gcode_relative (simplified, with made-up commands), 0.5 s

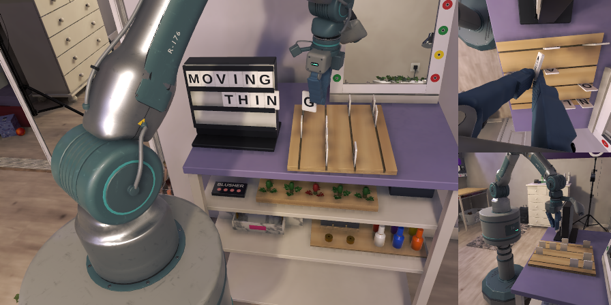R 624 -50 151, -2 8 -100, 100 9 -1, 3. Camera -179 -437 638, 60 54 -58, 61 -79 -11

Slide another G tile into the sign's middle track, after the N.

G91 G1 X-8.4 Y40.4 Z1.1 A-0.2 B-0.4 C15.4 S0.0
